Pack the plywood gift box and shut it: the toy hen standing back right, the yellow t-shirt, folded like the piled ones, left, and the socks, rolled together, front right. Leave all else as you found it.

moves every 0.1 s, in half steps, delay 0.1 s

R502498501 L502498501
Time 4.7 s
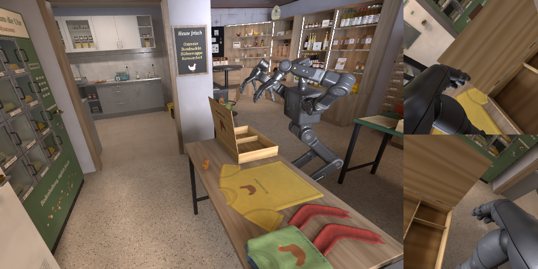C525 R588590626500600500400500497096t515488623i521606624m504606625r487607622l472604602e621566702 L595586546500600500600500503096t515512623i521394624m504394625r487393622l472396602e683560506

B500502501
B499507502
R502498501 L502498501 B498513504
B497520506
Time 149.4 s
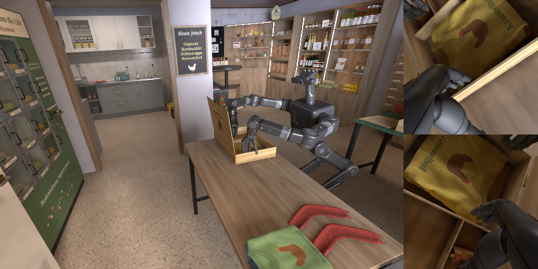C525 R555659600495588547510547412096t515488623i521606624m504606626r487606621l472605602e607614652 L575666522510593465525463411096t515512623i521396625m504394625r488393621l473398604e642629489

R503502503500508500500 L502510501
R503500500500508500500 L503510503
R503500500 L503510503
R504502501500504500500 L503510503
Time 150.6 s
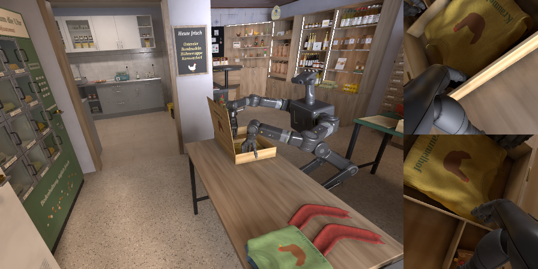C525 R555664600498588547505547412096t515488623i521606624m504606626r487606621l472605602e606615653 L575673522510593465525463411096t515512623i521396625m504394625r488393621l473398604e643632489

R503510503 L502504501
R502510501 L502504501
R502510501 L502504501
R502510501 L502504501
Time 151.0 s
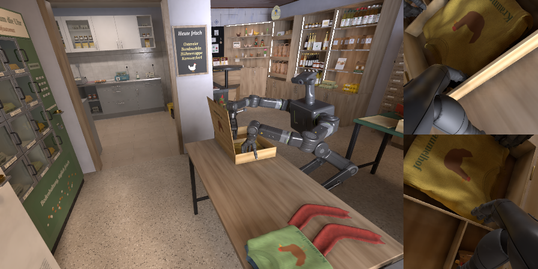C525 R555666600498588547505547412096t515488623i521606624m504606626r487606621l472605602e606616653 L575675522510593465525463411096t515512623i521396625m504394625r488393621l473398604e643633489

R503510503 L503504500
R503510503 L502504501
R503510503 L503502503
R502510501 L503502503
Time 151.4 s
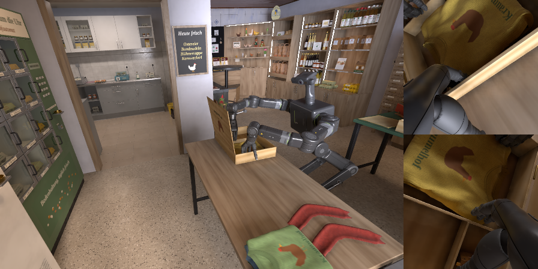C525 R555668600498588547505547412096t515488623i521606624m504606626r487606621l472605602e606618654 L575676522510593465525463411096t515512623i521396625m504394625r488393621l473398604e643634489

R502510501 L502502501
R502510501 L502504501
R503510503
R503510503 L503502503
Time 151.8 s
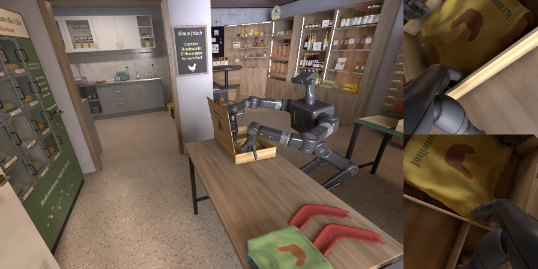C525 R555671600498588547505547412096t515488623i521606624m504606626r487606621l472605602e606619654 L575677522510593465525463411096t515512623i521396625m504394625r488393621l473398604e643634489

R503510503 L502502501
R502510501 L502504501e497496503
R502512501 L502504501
R502512501 L502502501
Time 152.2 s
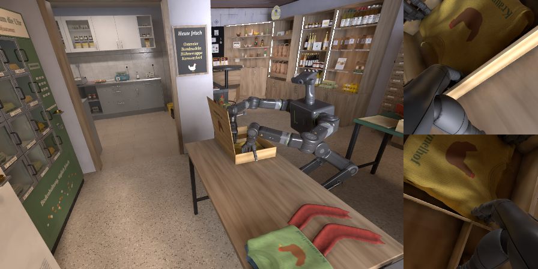C525 R555673600498588547505547412096t515488623i521606624m504606626r487606621l472605602e606620654 L575678522510593465525463411096t515512623i521396625m504394625r488393621l473398604e643634488

R503512503 L502504501
R503508503 L502504501
R503510503
R502510501 L504502501
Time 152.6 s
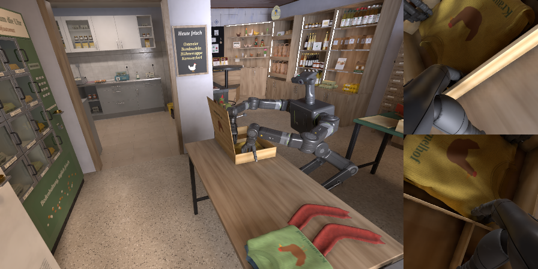C525 R556676600498588547505547412096t515488623i521606624m504606626r487606621l472605602e606622654 L575679522510593465525463411096t515512623i521396625m504394625r488393621l473398604e643634488

R502510501 L503504500i500498499
R502510501 L502504501498500499500
R502496501 L502498501500500500500i500497499
hold
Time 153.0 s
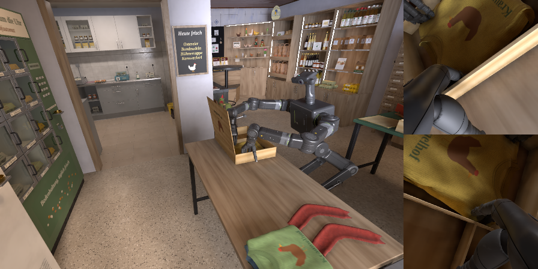C525 R555678600498588547505547412096t515488623i521606624m504606626r487606621l472605602e605623654 L575679522510593465525463410096t515512623i521397625m504394625r488393621l473398604e644635488

Li500495498
Li500498499
hold
hold
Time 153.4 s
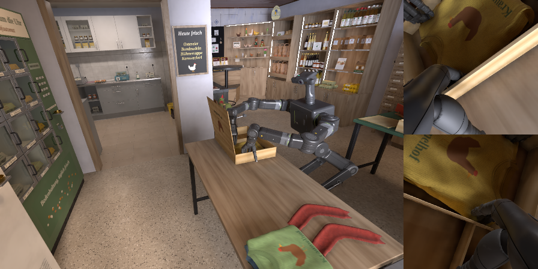C525 R555677600498588547505547412096t515488623i521606624m504606626r487606621l472605602e605622654 L575679522510593465526464410096t515512623i521396625m504394625r488393621l473398603e644635488

Li500498499l499498499
L502498501497500500500
R503500500 L502498504496500499500
R504504498499500502500 L501500506i500497499m499499501
R505506497 L499500507
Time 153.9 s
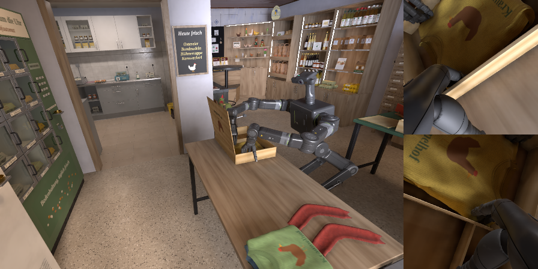C525 R556677600497588547505547412096t515488623i521606624m504606626r487606621l472605602e605623654 L575679523510593464526462411096t515512623i521398625m504395625r488393621l472396602e643634489

R504504495499502502500 L499502510498500499500
R504502493 L498502512
R504502493 L497502513i500497499m500497499
R504500493 L498502514m500496499
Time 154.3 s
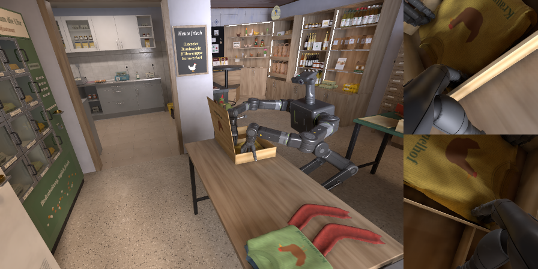C525 R556678599497588547504547412096t515488623i521605624m504605626r487606621l472605602e605623654 L574679524511593464525462411096t515512623i521396625m504396626r488393621l472396602e642634490

R505500491m500502499 L500502513i500496499m500495499
R505500491m500503499 L500502513m500495499
R506500490 L498502512
R506500490i499501500m500503500 L500502513i501497499m500495499
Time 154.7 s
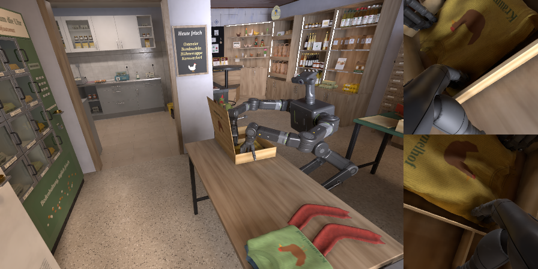C525 R557678597497589546504547412096t515488623i521605624m504605625r487606621l472605602e605623653 L573679526511593464525462411096t515512623i521395624m504395625r488393621l472396602e641635491

R505500488m500503500 L500502513m500495499
R505500491m500504500 L500502513
R504500493i500503499 L499502510m500495499
hold
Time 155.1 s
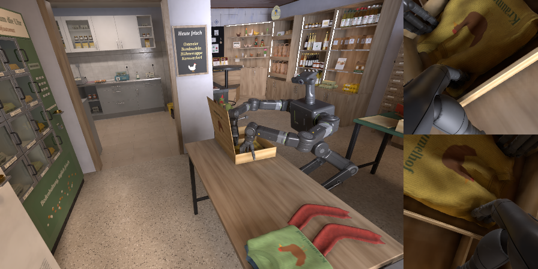C525 R557678594497589546504546412096t515488623i520604625m504605625r487606621l472605602e605623651 L573679528511593464526462411096t515512623i521393624m504394625r488393621l472396602e640635492

hold
Rm500504499 Lm500496500
Ri501502499 Li501500500
Rm500504499 Li500501500
hold
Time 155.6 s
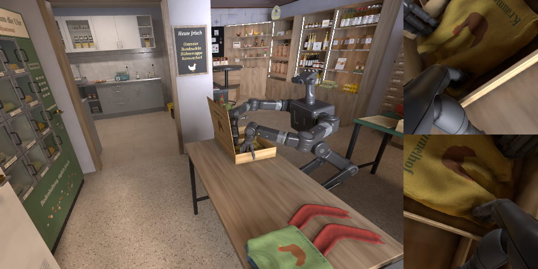C525 R557678594497589546504546411096t515488623i521605624m504606625r487606621l472605602e605623651 L573679528511593464526462411096t515512623i522394624m504393625r488393621l472396602e640635492

hold
Rm500504500
hold
Lm499496500
hold
Ri501504498
Ri501505498
hold
Ri500505498m501504499 Li500501500
Li500502500
Li499504501
Li499504501
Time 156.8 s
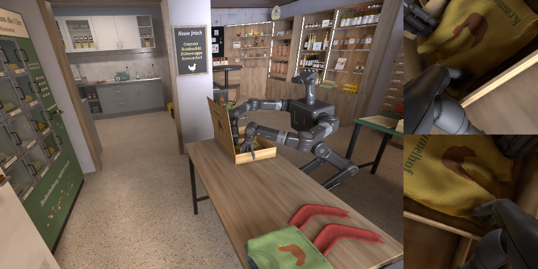C525 R557678594497589546504546411096t515488623i521606624m504607625r487606621l472605602e605623651 L573679528511593464525462411096t515512623i521396624m504394626r488393621l472396602e640635492

Li500501501
Li501498500m500496499
Li501497500
hold
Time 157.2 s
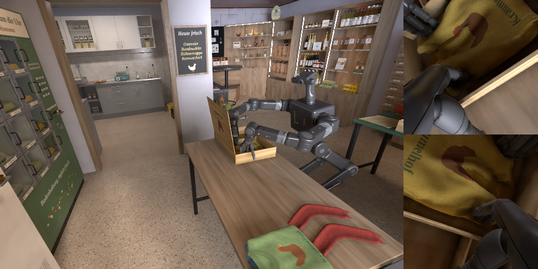C525 R557678594497589546504546411096t515488623i521606624m504607625r487606621l472605602e605623651 L573679528511593464525462411096t515512623i521396625m504394625r488393621l472396602e640635492

Li500498500
R503496503m500504500 L502498501
R503482503 L502482501
R500466503501498498500 L502464501
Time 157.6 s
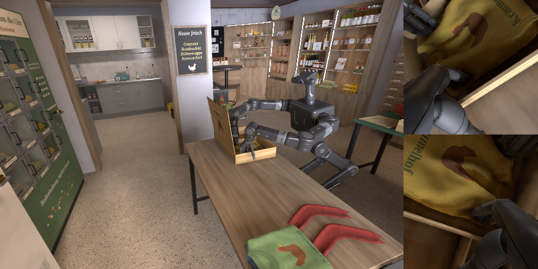C525 R557678594497589546504546412096t515488623i521606624m504608625r487606621l472605602e605623651 L573679528511593464525462411096t515512623i521396625m504393625r488393621l472396602e640634492

R500448503i500501500m500501500 L504440501
R503436505501500498500i500499500m500497500 L507428498499500502500m500502500
R505428509 L511422493m500503501
R504430514m500497500e507462495 L513426490e503462500
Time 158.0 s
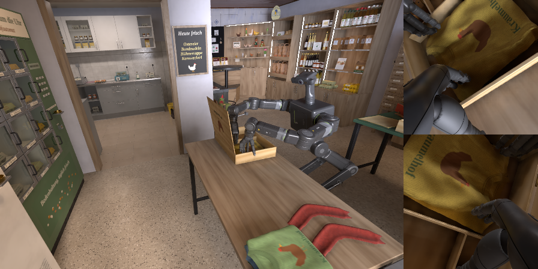C525 R557668595498588547505547412096t515488623i521606624m504608625r487606621l472605602e606618650 L573668528510592463525462411096t515512623i521396625m504391625r488393621l472396602e640629493

R506438515 L514436493502494501500
R508446512500502500500 L513452497503490503500m500501500
R511458509496510502500 L512462502505484504500
R512464507490516502500 L512466502506480505500
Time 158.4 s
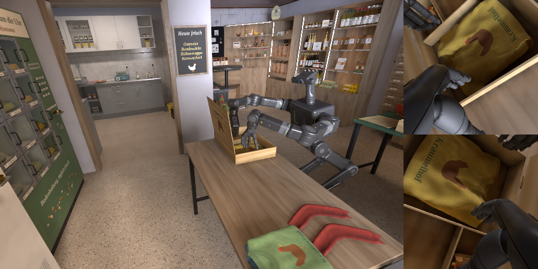C525 R558656597498588547504547412096t515488623i521605624m504607625r487606621l472605602e607612652 L576656527511593465530463412096t515512623i521396625m504393625r488393621l472396602e642624491

R512470507487518503500 L513468503506478505500
R512472507487518503500 L515472504506476505500
R512472507489520504500 L515472507506476505500
R515474507489520504500 L516474506508476506500
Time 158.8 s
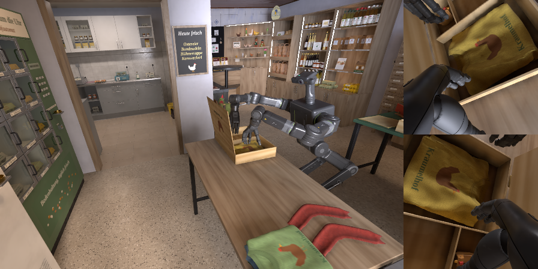C525 R560650598502592540492540409096t515488623i521606624m504607625r487606621l472605602e608610659 L578651527512595471545468416096t515512623i521396625m504394625r488393621l472396602e645623487

R516474506487518503500 L516474506508478506500
R518478507487518503500 L517476504506478505500
R518478507489518504500 L518478507506478505500
R518480507489520504500e512490539 L519480508506476505500
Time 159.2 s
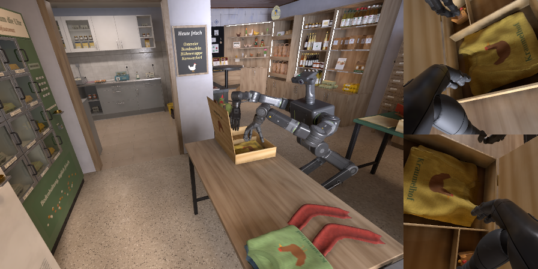C525 R563646598504595532479532408096t515488623i521606624m504607625r487606621l472605602e609608667 L581646528513597477559474423096t515512623i521396625m504394625r488393621l472396602e649622483

R519480505487518503500 L521482510508476506500e521492481
R522484505487518503500 L522482508508478506500
R522484505489518504500 L522484508506478505500
R522486505489520504500 L522486511506478505500
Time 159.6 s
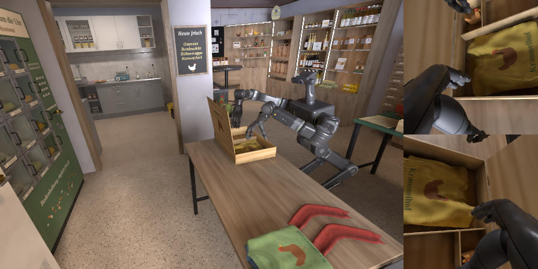C525 R567643599506597523466524409096t515488623i521606624m504607625r487606621l472605602e612607675 L585643530512598484571481432096t515512623i521396625m504394625r488393621l472396602e654621479

R525488505487518503500 L524488512506476505500
R527490505487518503500 L525490513508476506500
R526492503487518503500 L525492513508478506500
R526494503489518504500 L525494513506480505500
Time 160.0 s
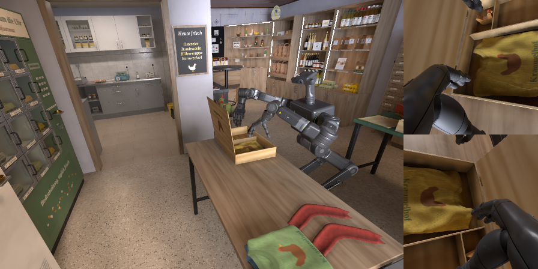C525 R571641599506599514454515412096t515488623i521606624m504607625r487606621l472605602e614607682 L589641532510599490582487444096t515512623i521396625m504394625r488393621l472396602e658621476

R522496502492514504500 L521496510505482504500
R517496501493510502500 L515496507503488503500
L507498504502494501500
L503498503
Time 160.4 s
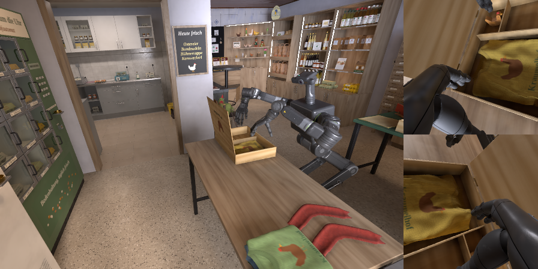C525 R575640599505600508446510416096t515488623i521606624m504607625r487606621l472605602e616607686 L593641534508600494588490453096t515512623i521396625m504394625r488393621l472396602e660621474

R503498500500500500500
hold
hold
R502498501
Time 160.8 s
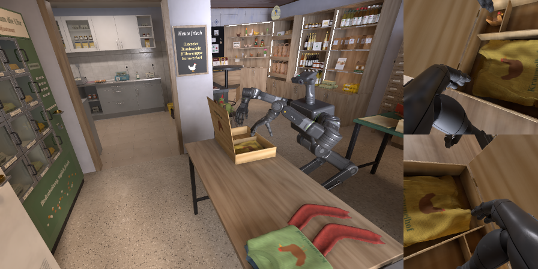C525 R575640599505600508446509416096t515488623i521606624m504607625r487606621l472605602e616607686 L593641534508600494588490453096t515512623i521396625m504394625r488393621l472396602e660621474

hold
hold
R500498503
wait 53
B500504500
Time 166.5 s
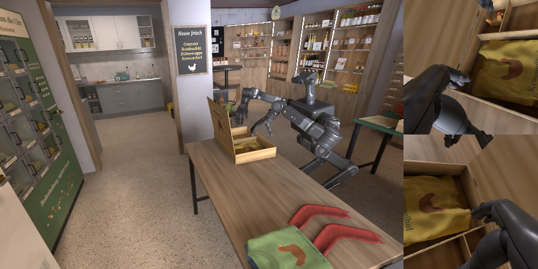C525 R575640599505600508446510416096t515488623i521606624m504607625r487606621l472605602e616607686 L592641534508600494588490453096t515512623i521396625m504394625r488393621l472396602e660621475

B500510501
B500517502
B500524504
B500532504
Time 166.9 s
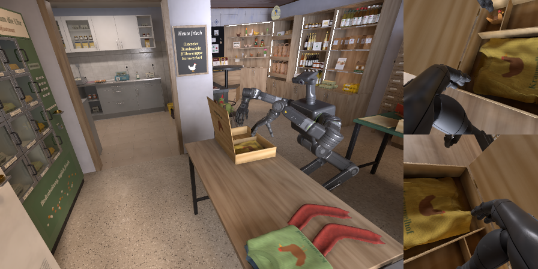C525 R576640595505600508446509416096t515488623i521606624m504607625r487606621l472605602e616607679 L593640530508599494588490454096t515512623i521396625m504394625r488393621l472396602e662621468

B499539505
B499545506
B499549506
B500554507
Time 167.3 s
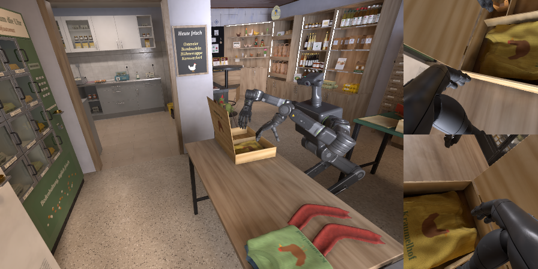C525 R579640575505600508448509415096t515488623i521606624m504607625r487606621l472605602e618607659 L598641511508600494589490455096t515512623i521396625m504394625r488393621l472396602e667621449

B500560507
B499564508
B499566508
B499569509
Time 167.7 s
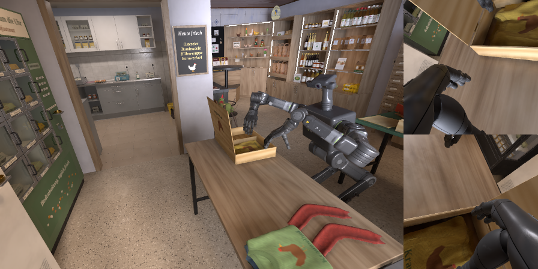C525 R584640547505600508450509414096t515488623i521606624m504607625r487606621l472605602e622607632 L604641483508599495590490457096t515512623i521396625m504394625r488393621l472396602e675621423

B499570509
B499571510
B499570509
B499571509
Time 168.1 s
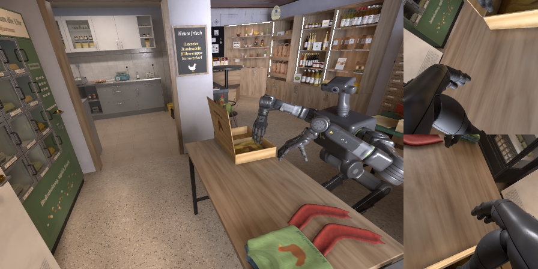C525 R591640515505600508452509413096t515488623i521606624m504607625r487606621l472605602e626607600 L613641451508600495591490460096t515512623i521396625m504394625r488393621l472396602e685621392

B499569509
B499567509
B499563508
L501498506500500500500 B499560507
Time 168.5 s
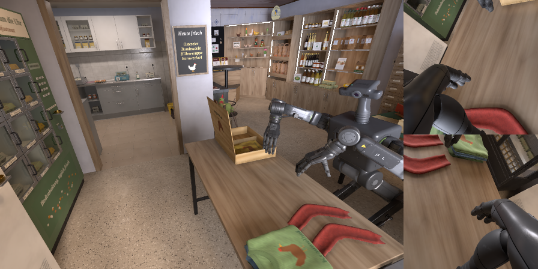C525 R598640483504600509454510412096t515488623i521606624m504607625r487606621l472605602e631607570 L622641420508600495592490462096t515512623i521396625m504394625r488393621l472396602e696621364

B499555507
B500551507
L502496504 B500546506
B500539505
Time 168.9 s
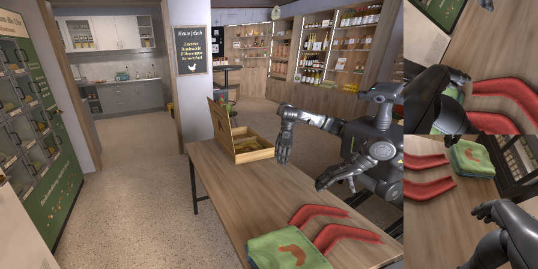C525 R604640458504600509456510411096t515488623i521606624m504607625r487606621l472605602e636607547 L629641396509600496593490464096t515512623i521396625m504394625r488393621l472396602e704621342

B499533504
B500526503
B500519502
B500511502
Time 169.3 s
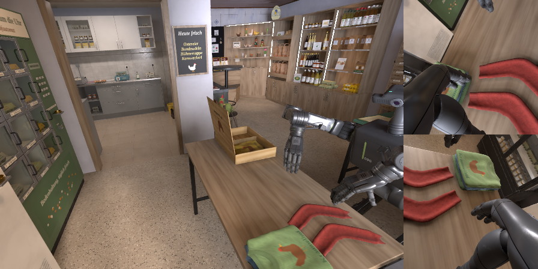C525 R608640444504600509457510410096t515488623i521606624m504607625r487606621l472605602e638607535 L634641382509600496593491465096t515512623i521396625m504394625r488393621l472396602e708621331

hold
hold
B500500500
hold
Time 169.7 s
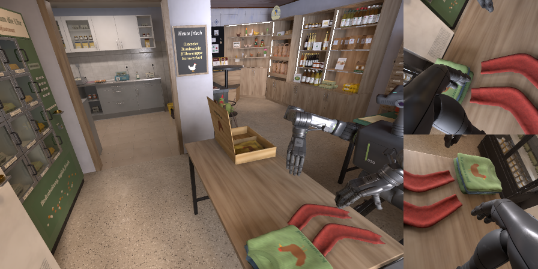C525 R609640443504600509457509410096t515488623i521606624m504607625r487606621l472605602e638607533 L635641381509600496593490465096t515512623i521396625m504394625r488393621l472396602e709621330

hold
hold
hold
hold
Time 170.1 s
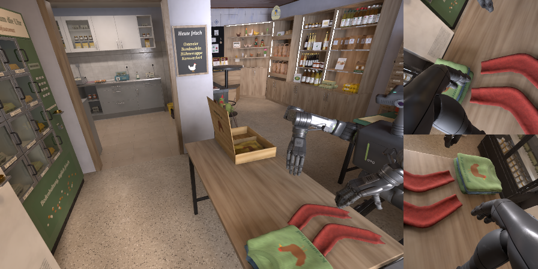C525 R609640442504600509457510410096t515488623i521606624m504607625r487606621l472605602e638607533 L635641380509600496593490465096t515512623i521396625m504394625r488393621l472396602e709621329

hold
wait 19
R517500489499498502500t500506501i500496501m500498500r500498500l500499501 L494502501502504501500t500499501i500502501m500502500r500502500l500501501
R535504474497496500500t500512501i500488501m500492500r500492500l500495503 L486506498502510501500t500493502i500507501m500507500r500508500l501505503
R553508458496494502500t500516501i500484501m500488500r500488500l501491504 L478512498502516501500t500489501i500512500m500512500r500512500l501508504
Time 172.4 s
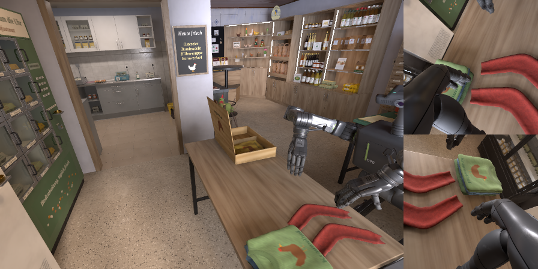C525 R612641440504600508458509410093t515494624i521600625m504604625r487603621l472603603e638607532 L633641380508600496592491462096t515510624i521399626m504396625r488396622l472398603e709622330

R562512450496494502500t500514500i500486500m500488500r500488500l501492504 L474516497500518503500t500488501i500511500m500512500r500512500l501508504
R566516446496494502500t500506500i500494500m500488500r500488500l501493503 L474520497502520504500t500490500i500510500m500512500r500512500l500508504
R565518445496494502500t500502500m500499500r500494500l500493503e493496465 L474522497502520504500t500490500i500505500m500505500r500505500l500509503
R563520443496494502500t500510500i500494500m500498500r500495500l500493502e494492464 L476526498503520503500t500497500i500504500m500505500r500505500l500503501
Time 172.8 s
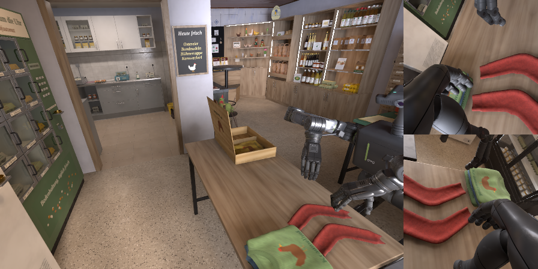C525 R624644429502600505462506408068t515505624i521588625m504590625r487588621l473593608e637606527 L628645379506600496587493450069t515496625i521412626m504411625r488411621l472409608e706625331

R560522444495492503500t500503500i500497500m500498500 L476528498503520503500t500497500i500502500m500504500r500503500l500503501
R556524445494492501500m500495500 L477530499503518503500i500501500m500501500
R553524446494494501500t500498500m500499500r500499500 L477530499502518504500t500490500i500505500m500502500
R552526444494494501500t500498500m500497500 L482534500502520504500t500498500i500501500l500501500
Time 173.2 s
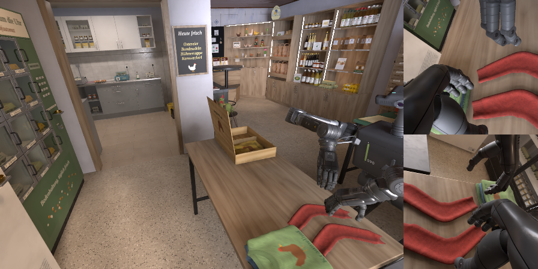C525 R635649417501600502467502406062t515509624i521585625m504588625r487586621l473588609e635606518 L623652378504600498579496439062t515492625i521415626m504413625r488414621l472412609e704630332

R549528442496494502500t500499500 L483534499502520504500t500492500i500504500m500504500
R547530438496494502500e497504438 L483534499503520503500t500503500i500498500m500501500
R548532433499494502500e501500430 L484536500503520503500
R548536430499494502500 L486538501502520504500
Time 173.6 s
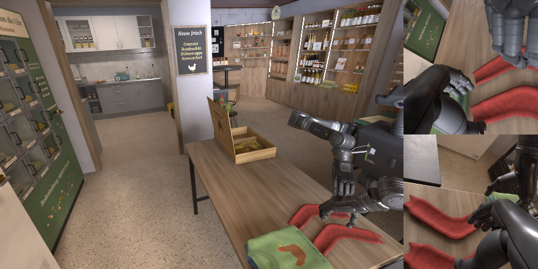C525 R645655404500600500471500404062t515508624i521585625m504586625r487586621l473588609e635607505 L619659378502600499570498428059t515489625i521416626m504415625r488414621l472412609e702634333

R546540429500496500500 L487540503500518503500
R541542432498496499500 L487540503502514501500
R536546441498496499500 L490544502500510500500
R527550455499494502500 L490548502500506500500e495518506
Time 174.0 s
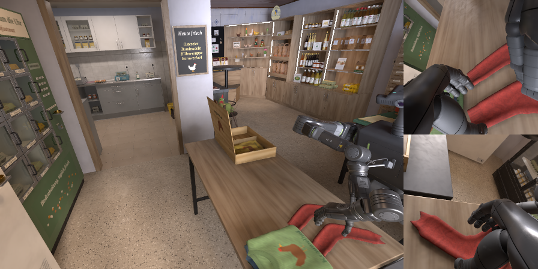C525 R653664391501600500474501403062t515508624i521585625m504586625r487586621l473588609e636611490 L616668378500600500562500421061t515491625i521415626m504415625r488414621l472412609e700639335

R518556469499496502500 L490552502499506502500e495518506
R510566482 L493554502499506502500
R505572491e500538479 L495558503500506500500
R503566497 L495548503500504500500
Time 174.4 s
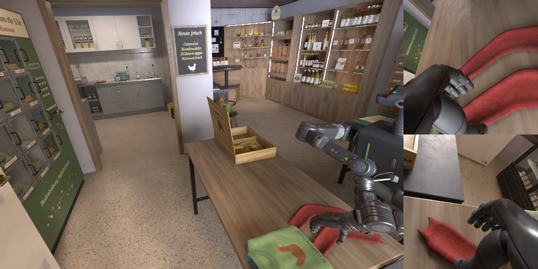C525 R656677385500600500475500403062t515508624i521585625m504586625r487586621l473588609e636618484 L614679378500600500559500419061t515491625i521415626m504415625r488414621l472412609e699643336

R501552498 L497536503
R502526501 L499516502
L502504501500502500500
hold
